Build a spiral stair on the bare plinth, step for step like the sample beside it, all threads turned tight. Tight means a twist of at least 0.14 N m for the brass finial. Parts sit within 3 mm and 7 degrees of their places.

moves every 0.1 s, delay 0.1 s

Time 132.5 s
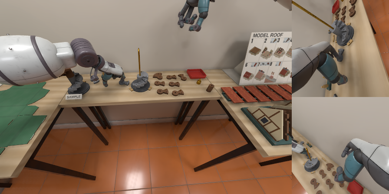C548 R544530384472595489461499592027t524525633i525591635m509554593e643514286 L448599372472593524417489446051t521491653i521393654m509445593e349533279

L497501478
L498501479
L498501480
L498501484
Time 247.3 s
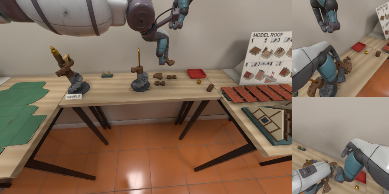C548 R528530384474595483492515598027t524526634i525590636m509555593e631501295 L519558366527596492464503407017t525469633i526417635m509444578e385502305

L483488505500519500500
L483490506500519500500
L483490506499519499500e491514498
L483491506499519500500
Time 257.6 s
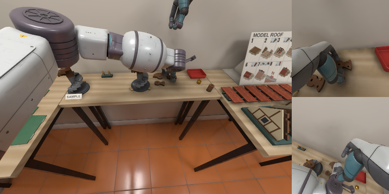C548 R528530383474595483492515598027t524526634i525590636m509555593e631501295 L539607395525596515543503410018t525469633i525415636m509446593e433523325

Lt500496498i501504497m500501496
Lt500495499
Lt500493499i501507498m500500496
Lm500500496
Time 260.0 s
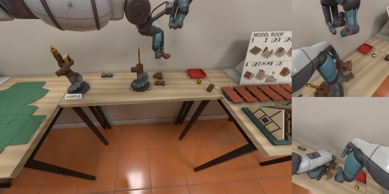C548 R528530383474595483492516598027t524526634i525590636m509555593e631501294 L514554376526596493467502406018t524468633i526416635m509444579e387500305

L480469489499519500500
L480473491499519500500
L479480494498519500500
L478483498499519500500
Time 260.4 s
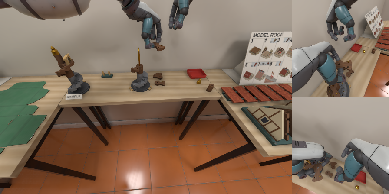C548 R528530383474595483492515598027t524526634i525590636m509555593e631501295 L506542371522596486443501418018t524468633i526416635m509444579e379503301

L479489500499520500500
L479493502499519500500e496516502
L479498505499519500500e499513503
L480502507499518500500e501516505
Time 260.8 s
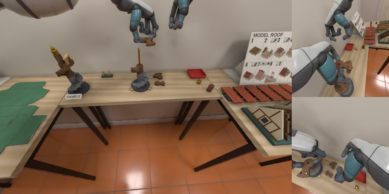C548 R528530383474595483492515598027t524526634i525590636m509555593e631501295 L496539372517597481423501437018t524468633i526416635m509444579e376509301

L482506507499516501500e505517508
L485509507499514501500e505514507
L490510505499510501500
L494510503499506500500
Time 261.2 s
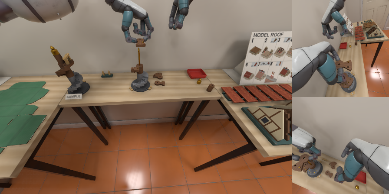C548 R528530383474595483492516598027t524526634i525590636m509555593e631501294 L490542374512596477412500453018t524468633i526416635m509444579e378515303

L497508501
L498505501t501495499i500505499
Lt501497499i500503499
Lm500500501
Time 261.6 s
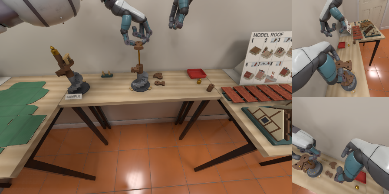C548 R528530383474595483492516598027t524526634i525590636m509555593e631501295 L489544374512596476411500455018t525468633i525415635m509444579e378517304

Lm500500502
hold
hold
L500504500498500500500
L500508500497500499500
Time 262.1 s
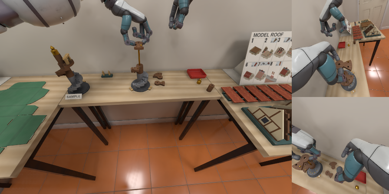C548 R528530383474595483492516598027t524526634i525590636m509555593e631501295 L489545374512596475411500455018t525468633i525415635m509444581e378517304

L500515501
L499522501499500499500
L500532500e496513499
L500541499e495515498
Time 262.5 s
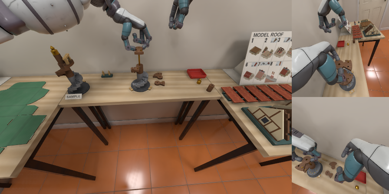C548 R528530383474595483492516598027t524526634i525590636m509555593e631501295 L489554375513595473411500455018t525468633i525415635m509444581e377522304

L500540500
L500535500
L500525500
L500516500
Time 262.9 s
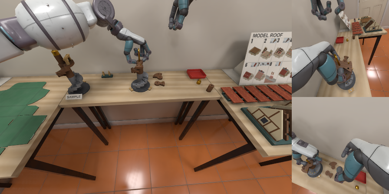C548 R528531384474595483492516598027t524526634i525590636m509555593e631501295 L489569375513595473411500455017t525468632i525416635m509444581e376530304

L501509500t500497500m500501501
L501506500t500496500i501504499m500501500
Li501505499m500500499
Lt500495499m500499498
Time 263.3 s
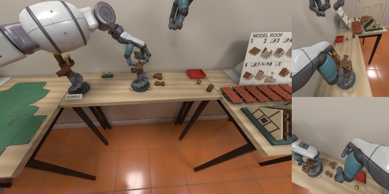C548 R528530384474595483492515598027t524526634i525590636m509555593e631501295 L489571375513595473411500455017t525468633i526416635m509445581e376531304

Lt500494498i501506498
L500502500t500493498i501507498
L500501500m500500499
L500498500500499500500
L500495500501498500500
L500495500502495499500t500494499i500506499e493493495
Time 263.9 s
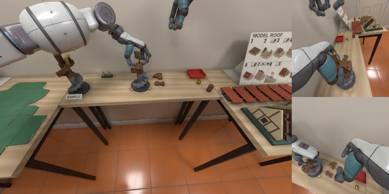C548 R528531384474595483492516598027t524526634i525590636m509555593e631501295 L489570375514595473411500454017t525468633i526416635m509444579e375530304

L499498500502493499500t500496499i500503499
L499503500501495499500t500497499m500500501
L500505500m500500502
L500506500m500501502
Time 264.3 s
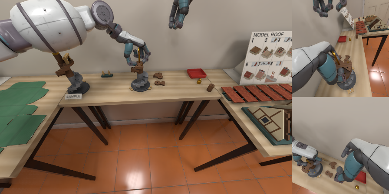C548 R528529383474595483492515598027t524526634i525590636m509555593e631501295 L489569375517596476414502448018t525468633i525415635m509444579e372529302

L500503500
L500502500t500496499
Li500504499
Lt500495499i500505499m500499499
Li501506499
Lt501493498i501507498m500499498
L500501500500499500500
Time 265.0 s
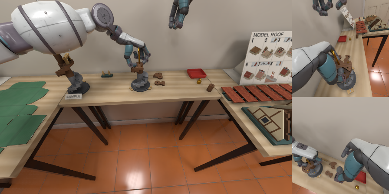C548 R528530383474595483492516598027t524526634i525590636m509555593e631501295 L489570374517596476414502448018t525468633i525416635m509444580e372529302

L500500500500498500500
L500500499500498500500
L500500500500498500500t500494498i501505498
L500500500t500496499i500503499
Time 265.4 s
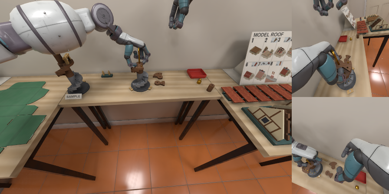C548 R528530383474595483492516598027t524526634i525590636m509555593e631501295 L489570374517596477416502446018t525468633i525416635m509444579e372528301

L500500500500499500500t500497499m500501501
Lm500501502
hold
Lm500500502
hold
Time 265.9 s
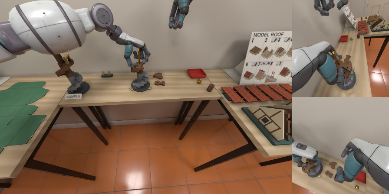C548 R528530383474595483492516598027t524526634i525590636m509555593e631501294 L489570374518596477416502445018t525468633i525415635m509445581e372528301

Lt500498499i500503499
Lt500499500i500501500m500500499
L500499500t500501500i500499500
hold
Lt500501500i500499500
Lt500501500
Lt500504501i499497500
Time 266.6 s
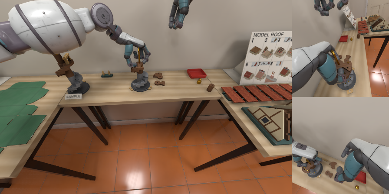C548 R528530383474595483492516598027t524526634i525590636m509555593e631501294 L489570374518596477416502445020t525469633i525414635m509445580e372528301

Lt500506500i499495500m500501504
Lt500504500i500496500m500500507
L499495501m500500507
L498487503m500500507
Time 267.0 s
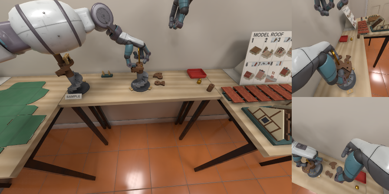C548 R528530383474595483492516598027t524526634i525590636m509555593e631501294 L489570374518596477416502445027t525475633i525409636m509445586e372528301

L494476510500499500500m500500505e503486501
L489467517501497501500m500500504
L493457511501494501500
L502451497501491501500e499472495
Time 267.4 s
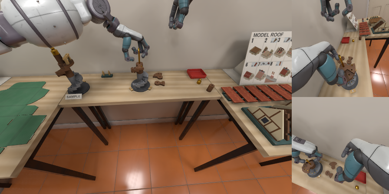C548 R528530383474595483492516598027t524526634i525590636m509555593e631501295 L486559379518596478418502443027t525475633i525409636m509445592e373522301

Re500500500 L509447488501489501500e498465492
L511446485501489501500e499464491
L512447485501488501500e501464491
L512448486501487501500e503461490
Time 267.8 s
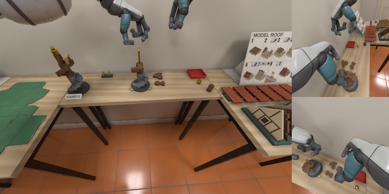C548 R528530383474595483492516598027t524526634i525590636m509555593e631501295 L489537375520596482428502431027t525475633i525409636m509445592e372507298

L514461488501485501500
L516479490502483501500
L518505494502482502500
L517527499501482502500
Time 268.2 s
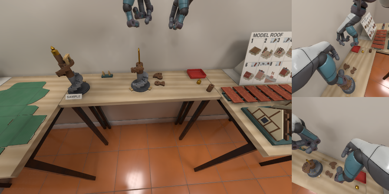C548 R528530384474595483492516598027t524526634i525590636m509555593e631501295 L496524370522597489446503416027t525475633i525409636m509445592e375494295

L516544504501482502500e510494505
L514551506501483502500e512497508
L514553505501485502500e515502512
L514554505501485502500e518505515
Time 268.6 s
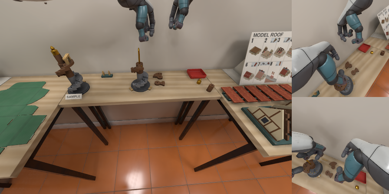C548 R528530383474595483492516598027t524526634i525590636m509555593e631501294 L502542372521598495469502405027t525475633i525409636m509445592e380493298

L514555506501485502500e521509518
L514555507501485502500e525510520
L514555506501484502500e526513521
L514555505501484502500e529516522
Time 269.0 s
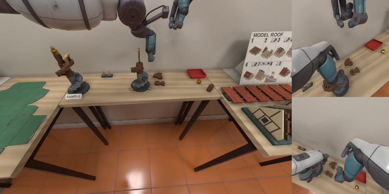C548 R528530383474595483492516598027t524526634i525590636m509555593e631501295 L508564375519598500491502400027t525475633i525409636m509445592e390497306

L514555505500485502500e532520523
L514554506500485502500e534523523
L512547506500487502500e530520519
L510540504500489502500e528519516
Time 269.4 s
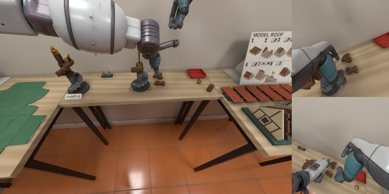C548 R528530383474595483492516598027t524526634i525590636m509555593e631501295 L513587377517599504513502401027t525475633i525409636m509445592e403506315

L507527503501492502500e520514511
L504518502501495501500e514509507
L502509501500497500500
L501505500
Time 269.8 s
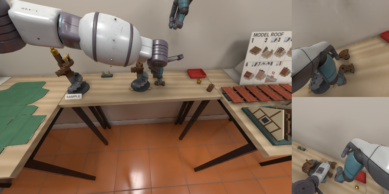C548 R528530383474595483492516598027t524526634i525590636m509555593e631501294 L516597379515599506523502403027t525475633i525409636m509445592e409510318

L501502500
L501501500
hold
hold
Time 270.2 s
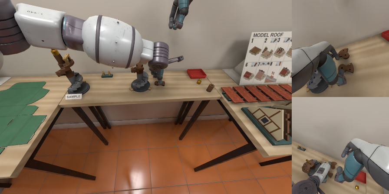C548 R528530383474595483492516598027t524526634i525590636m509555593e631501295 L516598379515599506524502403027t525475633i525409636m509445592e409511318

L500506500
L500512500501500501500
L500518500
L500520499
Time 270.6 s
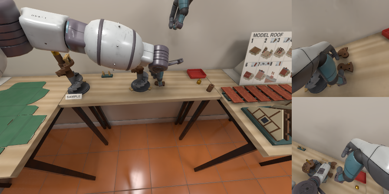C548 R528530383474595483492516598027t524526634i525590636m509555593e631501295 L516602379514599506524503403027t525475633i525409636m509445592e410513319

L499516500e503506502
L499510500e502502501
L500505500
Lt499500500
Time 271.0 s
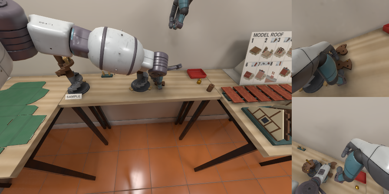C548 R529530383474595483492516598027t524526634i525590636m509555593e631501295 L516607379514599506524503403026t525474633i525409636m509445592e411515320

hold
Li500501500
Lt499501501
Li499501499
Lt500499501i500502500
Lt500495501i501505500
L499502500500499500500t500492501i501508501
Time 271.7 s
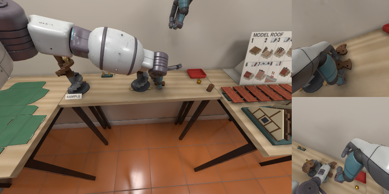C548 R528530383474595483492515598027t524526634i525590636m509555593e631501295 L516607379514599506524503403024t524473633i525412635m509445592e411515320

Lt500490500i501505500
Lt500496500i500500499
Lt500501499i500502498m500500499
Lt500499499i500506498m500500496
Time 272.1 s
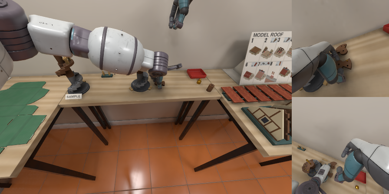C548 R528530383474595483492515598027t524526634i525590636m509555593e631501295 L516607379514599506525502403019t524469633i525414635m509445592e411515320

Lt500497499i501508498
L500502500m500500496
Lt500494499i501508498m500500496
Lm500500496
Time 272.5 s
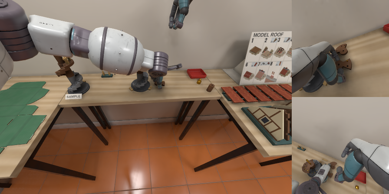C548 R528530383474595483492515598027t524526634i525590636m509555593e631501295 L516607379514599506525502403018t524469633i525416635m509445587e411515320

Lm500500496
Lm500500496
hold
Lm500500496
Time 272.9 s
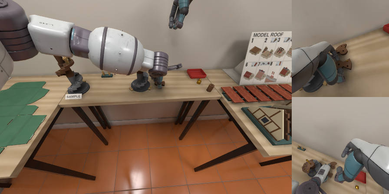C548 R528530383474595483492515598027t524526634i525590636m509555593e631501295 L516607379514599506525502403018t524469633i525416635m509445582e411515320

L499501500
L500493500
L500482500500501500500
L500466500500505500500e492480493
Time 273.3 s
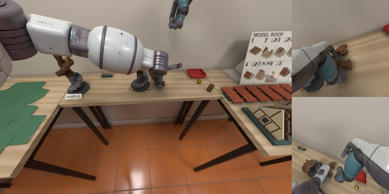C548 R528530383474595483492516598027t524526634i525590636m509555593e631501294 L516603378514599506524502403018t524469633i525416635m509445579e410514319

L499453499500510500500e486472489
L498446498500515500500e482470486
L498445498499518500500e478473484
L498444499499519500500e479476484
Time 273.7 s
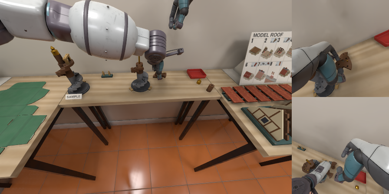C548 R528530384474595483492515598027t524526634i525590636m509555593e631501295 L516583378514599503505503400018t524469633i525416635m509445579e403502314

L497445500499519500500e479480484
L494446500499519500500e479483484
L489449498499519500500e477486483
L481453498499519500500e472492482
